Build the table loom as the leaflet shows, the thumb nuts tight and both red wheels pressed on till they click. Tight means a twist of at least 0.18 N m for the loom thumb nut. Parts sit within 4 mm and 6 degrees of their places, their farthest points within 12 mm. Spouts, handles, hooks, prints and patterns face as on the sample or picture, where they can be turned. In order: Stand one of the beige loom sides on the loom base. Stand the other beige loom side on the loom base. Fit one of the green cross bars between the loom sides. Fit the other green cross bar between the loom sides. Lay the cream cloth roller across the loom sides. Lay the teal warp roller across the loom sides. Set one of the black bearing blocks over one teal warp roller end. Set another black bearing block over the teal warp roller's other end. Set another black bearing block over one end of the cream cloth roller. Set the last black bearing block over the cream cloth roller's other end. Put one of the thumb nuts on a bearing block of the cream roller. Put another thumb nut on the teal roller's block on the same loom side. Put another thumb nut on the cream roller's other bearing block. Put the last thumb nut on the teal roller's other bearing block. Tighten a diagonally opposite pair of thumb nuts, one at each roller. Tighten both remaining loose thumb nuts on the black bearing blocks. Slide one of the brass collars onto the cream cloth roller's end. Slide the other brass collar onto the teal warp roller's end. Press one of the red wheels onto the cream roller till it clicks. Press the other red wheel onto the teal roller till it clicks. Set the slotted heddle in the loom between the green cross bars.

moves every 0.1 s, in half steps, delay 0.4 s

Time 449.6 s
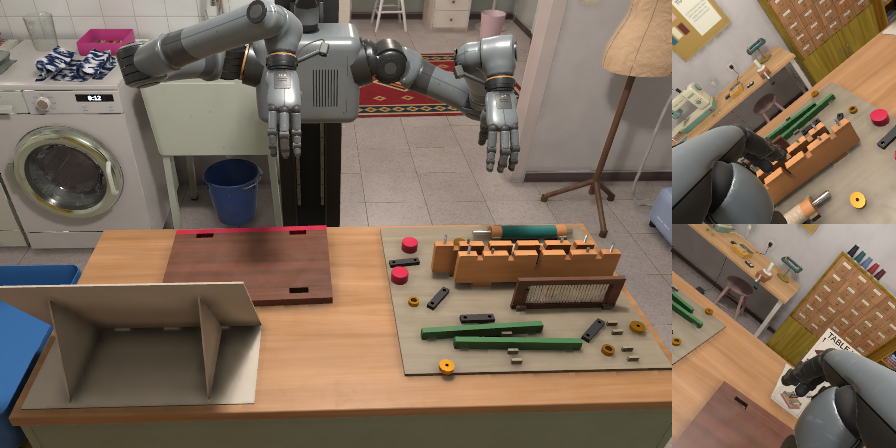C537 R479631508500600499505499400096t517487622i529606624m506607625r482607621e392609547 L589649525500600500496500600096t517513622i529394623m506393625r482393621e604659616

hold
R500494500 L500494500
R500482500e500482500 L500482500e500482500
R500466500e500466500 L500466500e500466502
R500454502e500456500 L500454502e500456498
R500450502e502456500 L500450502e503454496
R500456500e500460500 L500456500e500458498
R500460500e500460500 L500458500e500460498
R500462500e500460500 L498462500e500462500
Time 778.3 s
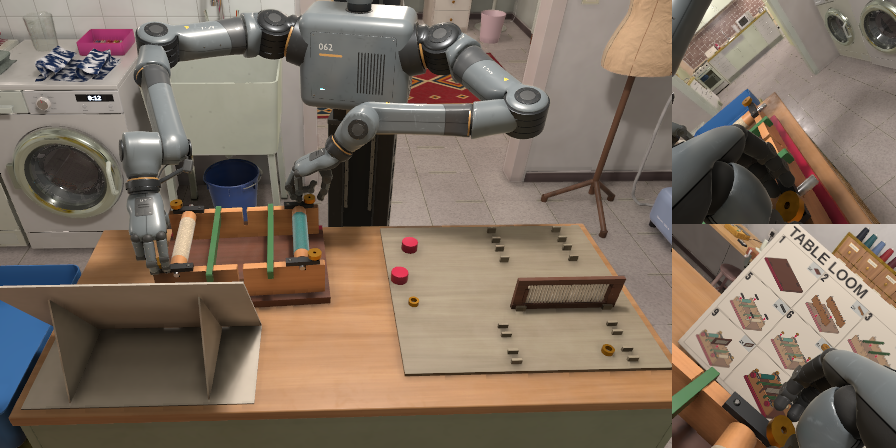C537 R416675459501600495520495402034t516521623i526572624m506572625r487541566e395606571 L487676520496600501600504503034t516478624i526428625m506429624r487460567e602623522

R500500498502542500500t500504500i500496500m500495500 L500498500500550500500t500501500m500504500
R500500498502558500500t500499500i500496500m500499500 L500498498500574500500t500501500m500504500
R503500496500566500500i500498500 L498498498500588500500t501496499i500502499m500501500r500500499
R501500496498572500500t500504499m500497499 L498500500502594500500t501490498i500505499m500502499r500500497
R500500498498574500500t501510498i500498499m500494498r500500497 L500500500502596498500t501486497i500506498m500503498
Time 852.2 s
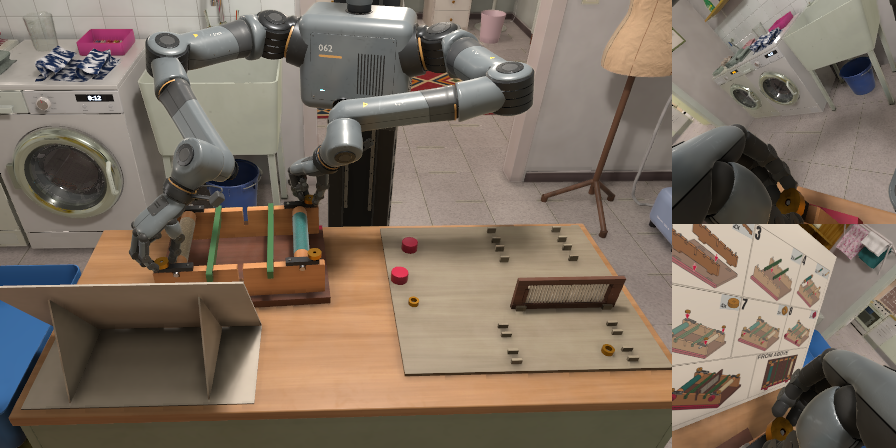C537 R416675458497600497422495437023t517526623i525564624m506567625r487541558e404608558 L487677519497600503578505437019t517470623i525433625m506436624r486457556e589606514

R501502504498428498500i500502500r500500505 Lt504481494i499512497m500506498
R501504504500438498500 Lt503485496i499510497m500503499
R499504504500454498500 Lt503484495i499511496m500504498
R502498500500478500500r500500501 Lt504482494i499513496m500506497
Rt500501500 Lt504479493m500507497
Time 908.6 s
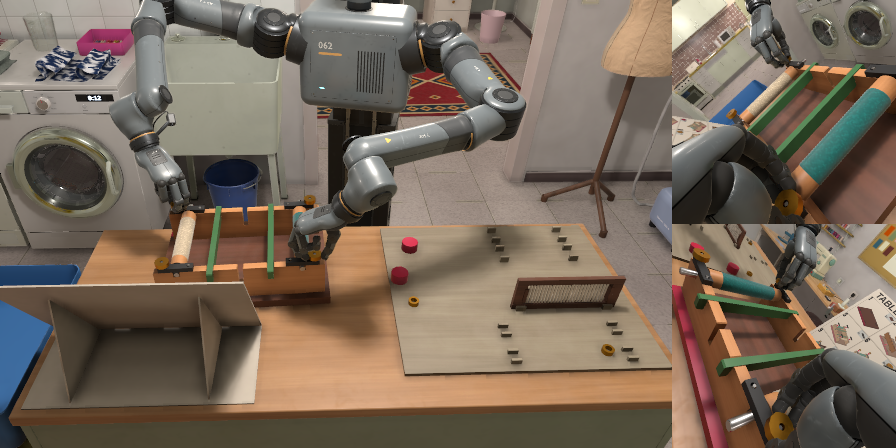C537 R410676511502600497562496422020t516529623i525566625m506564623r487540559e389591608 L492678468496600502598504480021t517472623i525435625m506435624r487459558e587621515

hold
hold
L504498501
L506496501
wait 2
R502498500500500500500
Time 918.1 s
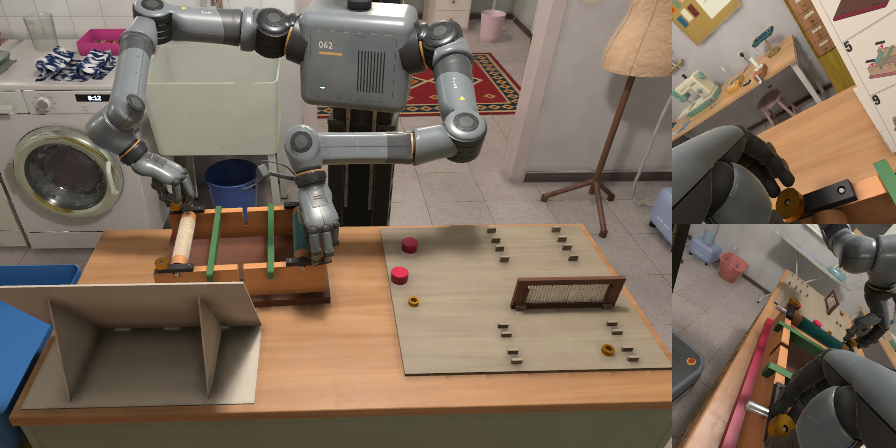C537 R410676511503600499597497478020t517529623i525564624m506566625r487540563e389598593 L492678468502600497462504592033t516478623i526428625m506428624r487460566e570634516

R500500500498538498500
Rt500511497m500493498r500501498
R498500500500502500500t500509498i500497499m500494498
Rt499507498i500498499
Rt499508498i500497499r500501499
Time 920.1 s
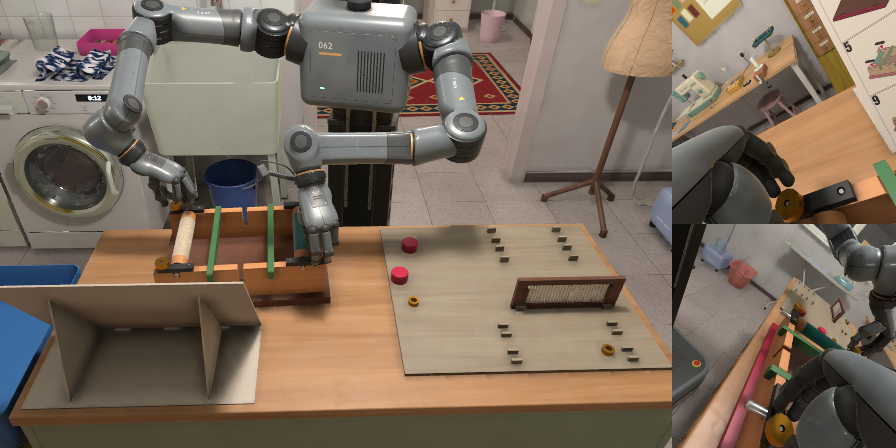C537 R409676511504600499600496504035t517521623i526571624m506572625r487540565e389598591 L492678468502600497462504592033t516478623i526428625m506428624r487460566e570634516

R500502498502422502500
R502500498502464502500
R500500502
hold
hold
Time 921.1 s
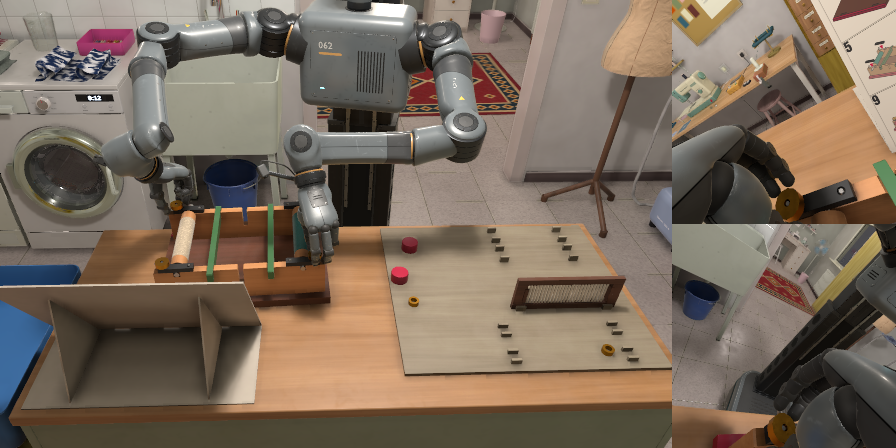C537 R409676510501600504546496589035t517521623i526572624m506573625r487540567e397605568 L492678468502600497462504592033t516478623i526428625m506428624r487460566e570634516

Rm500498499
R502498500500502498500t500505500i500496500m500494499
R500498500498504498500
R500498500498512500500i500496500m500495500
R500500500500524500500t500504500i500496500m500501500
R500500502500552500500t500504500i500496500m500501500
R500500502500580500500i500501500e479488541
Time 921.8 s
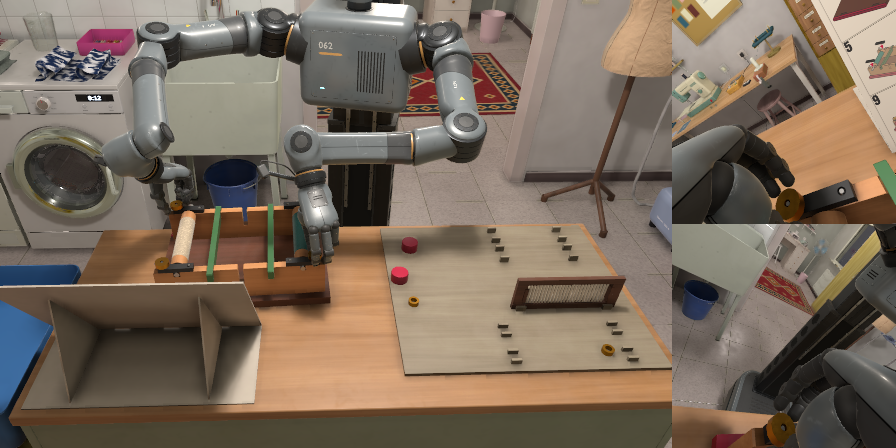C537 R409676510502600504546496589033t517522623i526571624m506571624r487540567e397605568 L492678468502600497462504592033t516478623i526428625m506428624r487460566e570634516

R501500504500592500500t501500500i500499500m500499500
R501500504500594500500t501504499i500497499m500497499r500500499
R503500505500594498500t501509498i500494499m500494499r500500497
R503498505498594498500t501512497i500494499m500494498e481468582
R505498503498594500500r500500497
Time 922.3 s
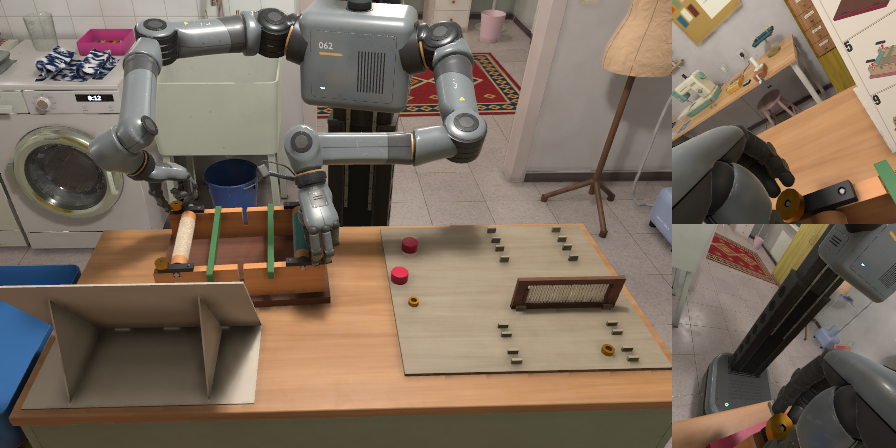C537 R409676510503600502577496564024t516527624i525567625m506569625r487540567e394604574 L492678468502600497462504592033t516478623i526428625m506428624r487460566e570635516

R506498501500594500500t502512497i500494499m500495499r500500497
R506500501500594500500r500500497
R504500501500586500500r500500497
R504500501498554500500m500495498r500500497
hold
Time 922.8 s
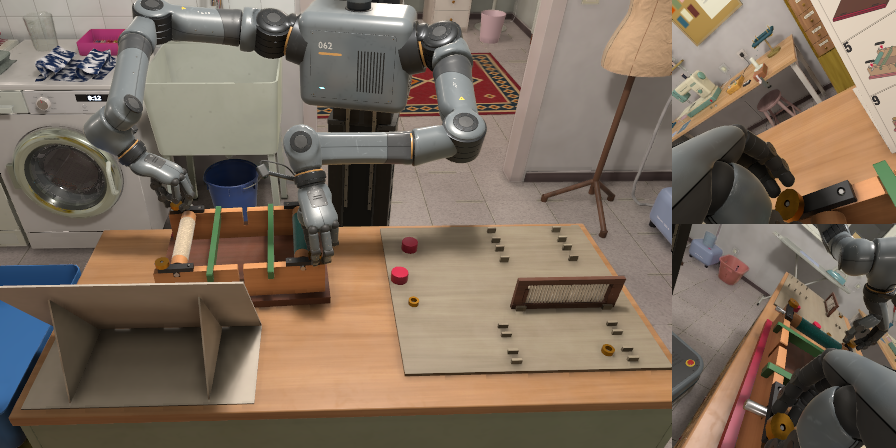C537 R410676511504600499598496479021t516528623i525565625m506566624r487540564e389597594 L492677468502600497462504592033t516478623i526428625m506428624r487460566e570634516

Rr500501497
hold
R502500500
Rt502509498i500496499m500496499
Rt501503500i500499500m500499500
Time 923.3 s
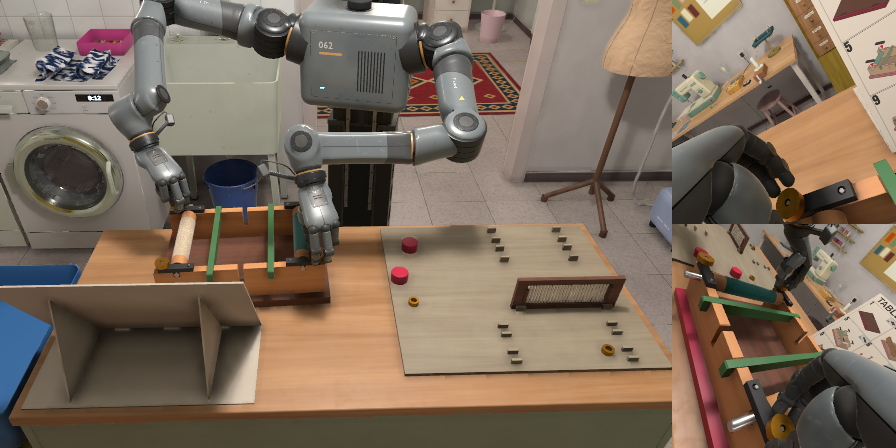C537 R410676511504600496568495427021t516528623i525565625m506566624r487540559e389591608 L492677468502600497462504592033t516478623i526428625m506428624r487460566e570634516

R502500500502496500500t500499500i500501500m500501500r500500501
R502498498502490502500t500499500m500501500
R502496498500480502500t500499500i500502500m500502500
R500496500500450500500t500499500i500503500m500503500
R498498500500420498500t500496500i501506500m500505500r500499501e497524432
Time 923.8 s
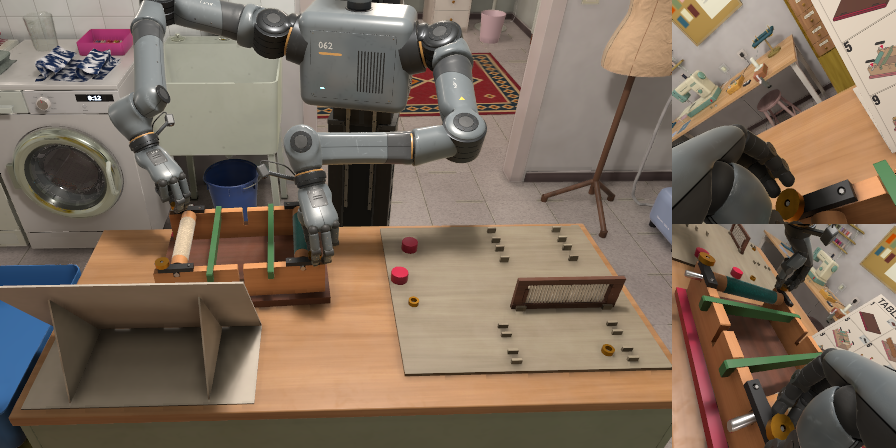C537 R410676511503600496569495428022t516527624i525565625m506566625r487541557e389591608 L492678468502600497462504592033t516478623i526428625m506428624r487460566e570634516

R496500497500406498500t501496499r500499505
R496500497500404500500t501497500r500499506
R496500499502404500500r500500506
R498500500502404500500r500500504e521524417
R498500498500402500500
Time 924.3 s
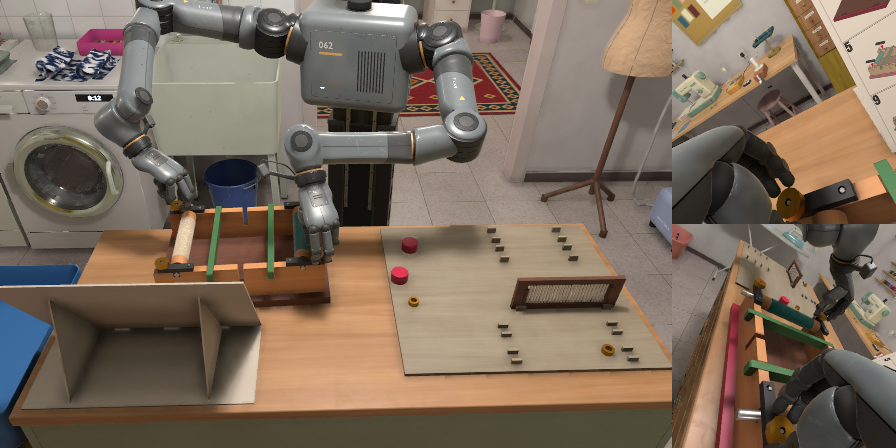C537 R410675511504600498594496467030t516523624i526570625m506570624r487541559e388594600 L492677468502600496462504592033t516478623i526428625m506428624r487460566e570635516

R499498496500402502500
R499502496502404502500r500500501
R499504496502410502500e526508450
R498502498502444502500
hold
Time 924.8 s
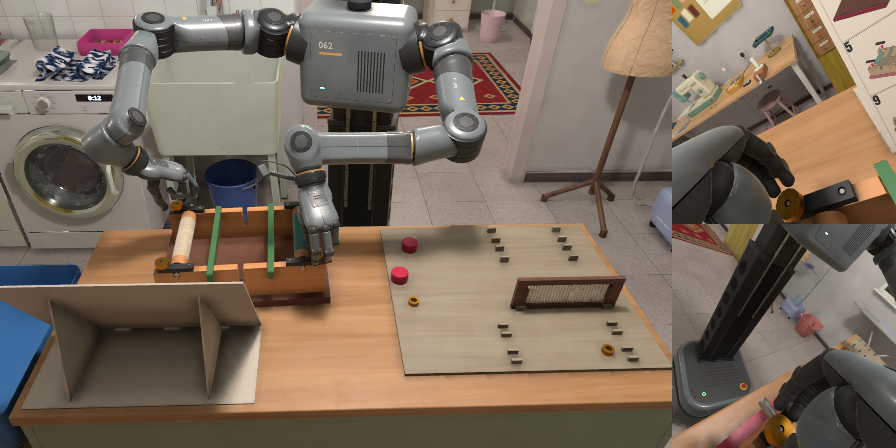C537 R409676510504600501584496554034t517521624i526572625m506572625r487540566e392602578 L492677468502600497462504592033t516478623i526428625m506428624r487460566e570634516

hold
hold
R500500500500500500500
hold
Rt500506500i500495500m500495500 Lt500496500i499506500m500505500
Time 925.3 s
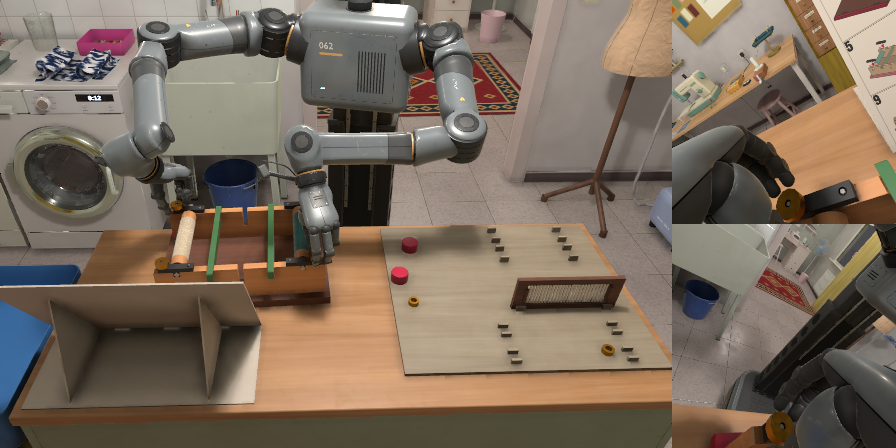C537 R409676510502600503545496589034t517521624i526572625m506572625r487540567e397604568 L492678468502600497462504592033t516478623i526428625m506428624r487460566e570635516

L498500500498502500500
R500500502t500506500i499495500m500495500 L496500499498506500500t500496500i499506500m500505500
Rt500505500i500499500m500499500 L498500502500510500500t500496500i500505500m500505500
Rt501505499i500497499m500498499 L502500502500524500500i500502499e527488497
Rt501511497i500494498m500494498r500500497 L502500500500546500500t500499500i500501499m500501500
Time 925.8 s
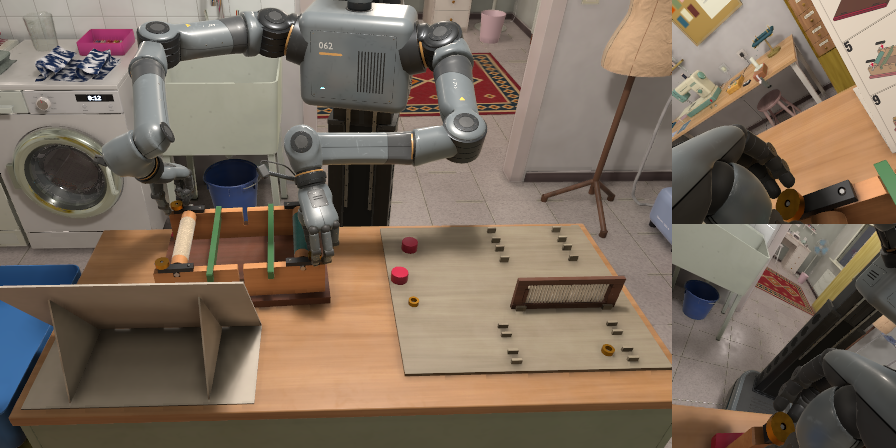C537 R409676510501600503545496589030t517524624i526570625m506570625r487540567e397604568 L492678468502600496462504592030t516476623i526431625m506430625r487460566e570635516

Rt502518494i499489497m500490496 L502500500500560500500t501493498i500506498m500503498r500500499
Rr500500497 L502500500500562500500t502485496i499510498m500506497r500500497
Rt502518494i499488497m500489496r500500497 L502498500502562502500t502477493i499514497m500510496
Rt502515495i499490497m500491497r500500497 L502498500502562502500i499513496r500500497e555478509
Rt502513496i499491498m500492498r500500497 L502498500500564500500t502478493i499514496m500510497r500500497
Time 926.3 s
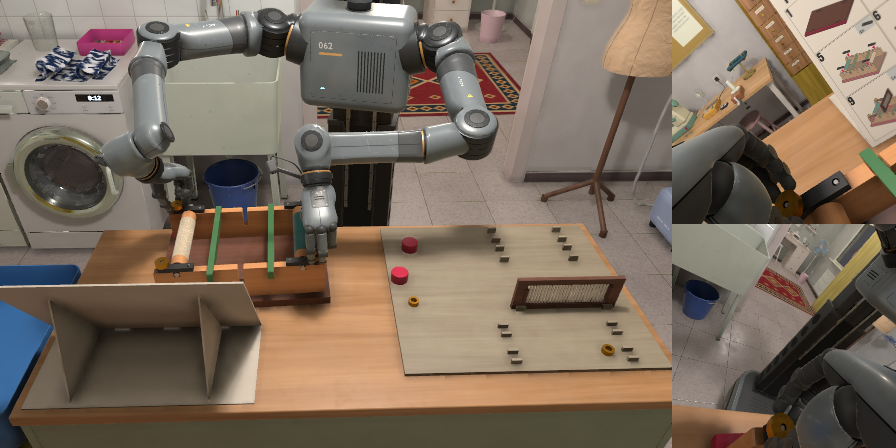C537 R409676510502600503546496589021t517529623i525567624m506567624r487540565e397604568 L492678468501600496488504599023t517474624i525434625m506435625r487460566e576632516

Rt502514496r500500497 L502498500500564500500m500509497
L502498500500562502500t502480494i499513496r500500497
Rm500492497r500501497 L502498500500562502500t502482495m500508497r500500497
L500498500500562500500t502483495i499512497m500507497e513462497
Rt502513496 L500498498500562500500t502485496i499510497m500506498r500499497
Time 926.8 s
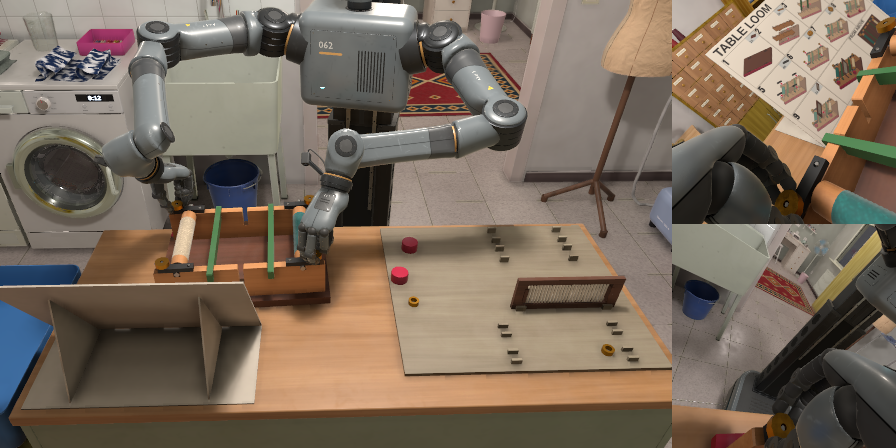C537 R409676510502600503546496589020t517530623i525566624m506566624r487540561e397604568 L492678468499600497546504588019t516472623i525435625m506436624r487459562e590628518

Ri499492498r500501499 L502498500502564500500t502486496
L502498500502564500500t502487496i499509497m500505498
Rr500501499 L502500500500562498500t502488497r500499499
Rt502515495i499491497r500501499 L502500500500562498500t501488497m500504498
Rt502518494i499490497m500491496 L502498500500564500500t501487496i499511497m500505498
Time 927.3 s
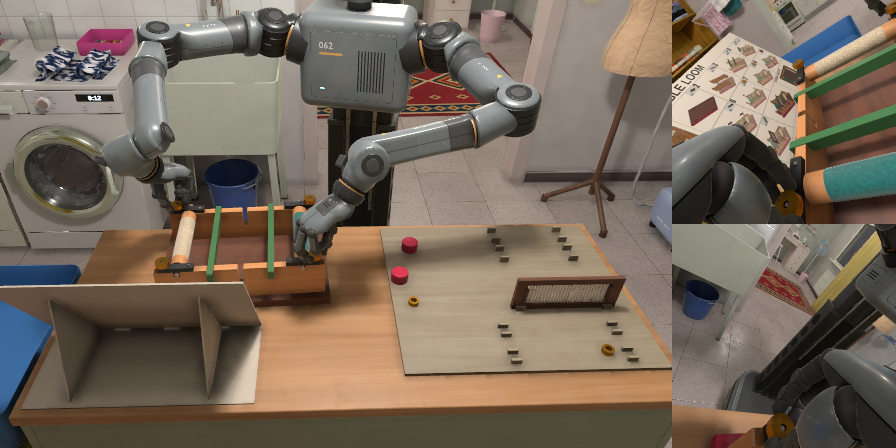C537 R409676510502600503546496589020t517530623i525566625m506566624r487541557e397604568 L492678469496600498588504547020t516472623i525435625m506436624r487459558e596620518

Rt502520494i499489497m500490496 L502500500500566502500t500485496m500506498r500499500
Rt502521493i499488497m500489496 L502500500500564500500t500484496i499512497
Rt502518495i499490498m500491497 L502500502500564500500t500484495m500507497
Rt502514496i499492498m500493498 L502500502500564500500t499484495i499513496
Rt502515495i499491497m500492497 L502500500500564500500t498486496m500506498
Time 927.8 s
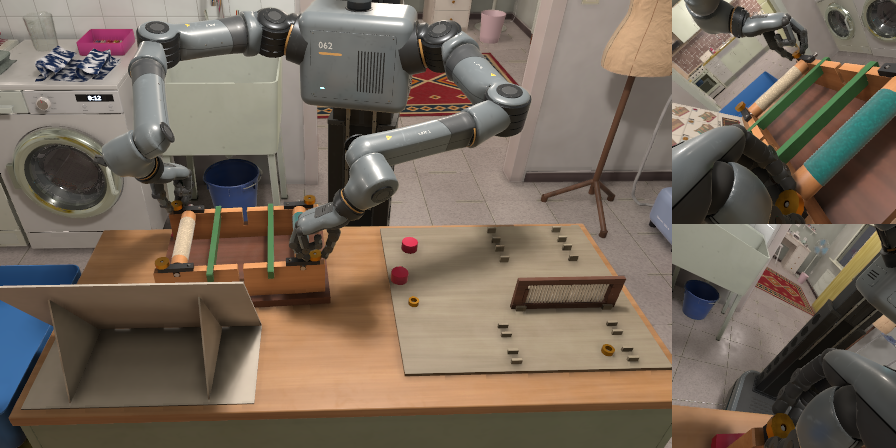C537 R409676510502600503546496589020t517530623i525566624m506566624r486543556e397604568 L492678468496600501599504490020t518472623i525434625m506436624r486458556e590618515

Rt502516495i499490497m500491497 L502500502500482500500i499512497
hold
Li499510497m500504498
L500500498m500507497
L500500498
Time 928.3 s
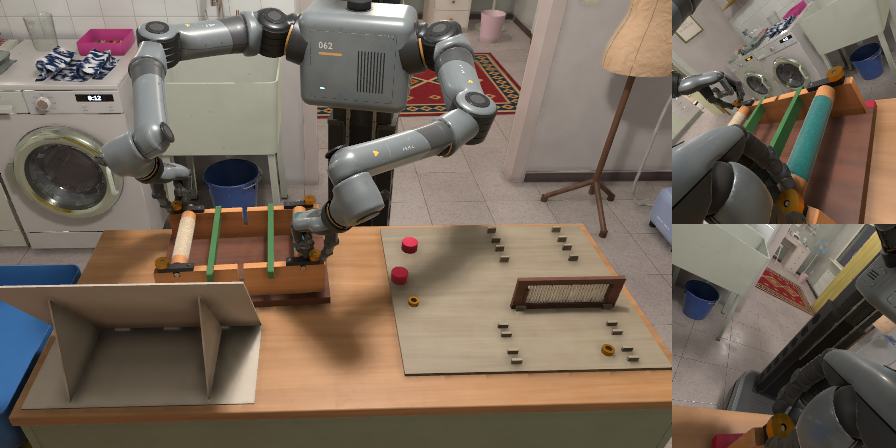C537 R409676510502600503546496589020t516530623i525566625m506566624r486543556e397604568 L492678468496600503581505442019t519472623i525435625m506438624r486457557e571621512

Rt502513496i499492498m500493497 Lt501486496m500505498
Rt502514496i499491498m500492497 Lt501487496i499509497
Rt502512497i499492498m500493498 L502498500500502500500
L500498500500512498500
L500498498498526498500t501485496i499511497m500507498
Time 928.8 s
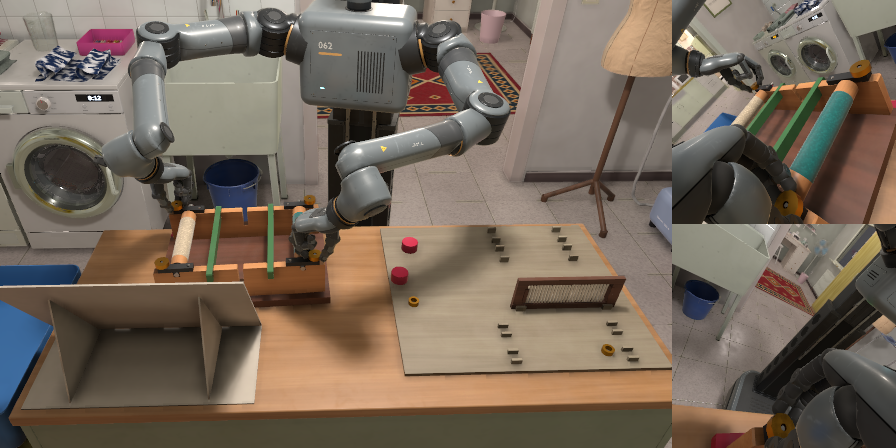C537 R409676510502600503545496589020t517530623i525566625m506566624r486543556e397604568 L492678468496600503590505457020t516472623i525435625m506436624r486457557e579622513

L500498500498544498500t501483495i499512497m500508497e442488492
L502498500500550500500
L500500500500492500500i499513496
Lt497484495
hold
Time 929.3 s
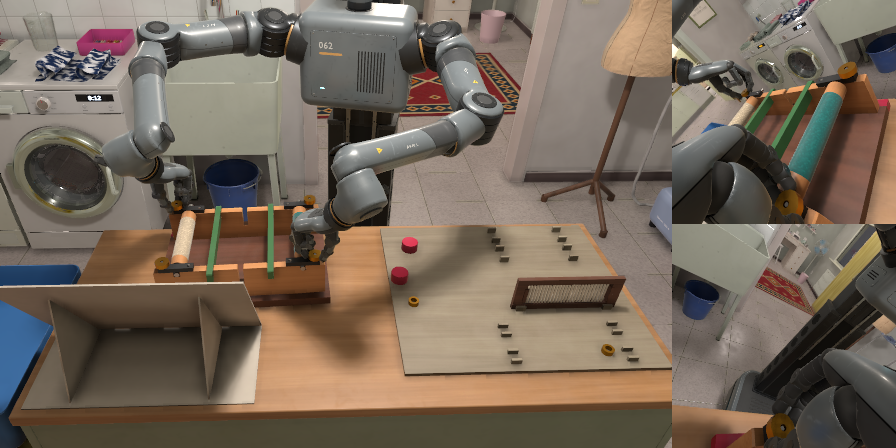C537 R409676510502600503546496589020t517529623i525566625m506566625r486543556e397604568 L492678468497600502583504445019t517471623i525435625m506436624r486457557e575622513

hold
hold
Rt501514496m500493497
Lt499487496i499509497m500505498
Rt501512497i500493498m500494497 L502498502500500500500t499495499i500503499m500502499
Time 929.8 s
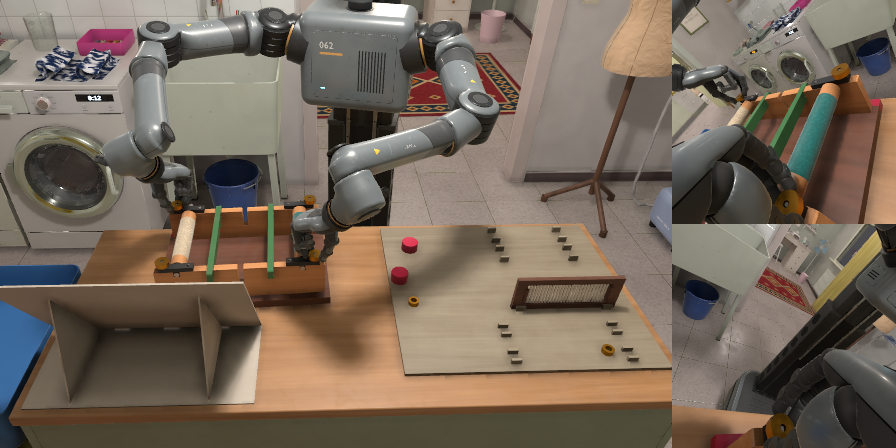C537 R409676510501600503546496589020t517529623i525566625m506566625r486543556e397604568 L492678468497600503583504444019t517471623i525435625m506436624r486457557e573622512

Rt501511497m500495498 L502498502500498500500t500501500i500499500m500499500
Rt501512497m500494498 L501496504500492500500t500501500i500499500m500499500
L501494504500482500500t500502500i500499500m500498500
Rt501513496i499492498m500493497 L501494504500450500500t500502500i500498500m500498500
L499496506500416500500t500505500i501494500m500495500r500500501
L499498506500408500500t500506500m500494500r500501505
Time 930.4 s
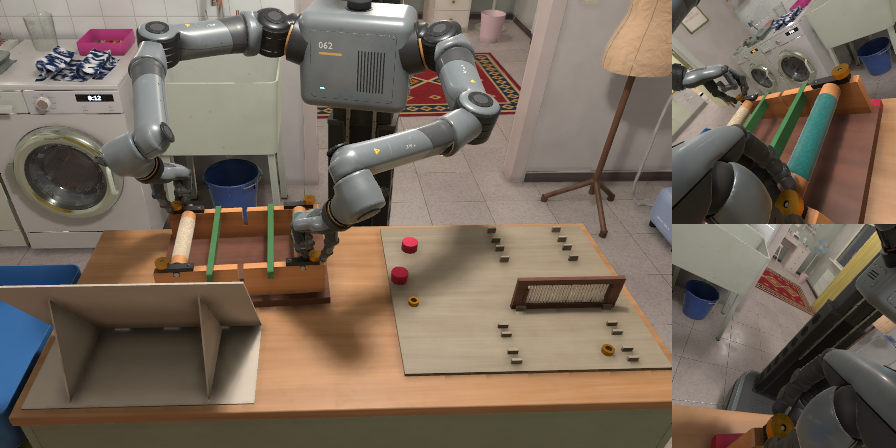C537 R409676510502600503546496589020t517529623i525566625m506566624r486543556e397604568 L492678468497600503583504445021t517472623i525434625m506436624r486457557e573622512

L499498504500414502500t500504500i500496500e564474517
L498498502500418502500t500501500r500501505e546486515
L498498500500420502500i500500499r500501505
L498500500500420502500
L500500500500414502500r500501504
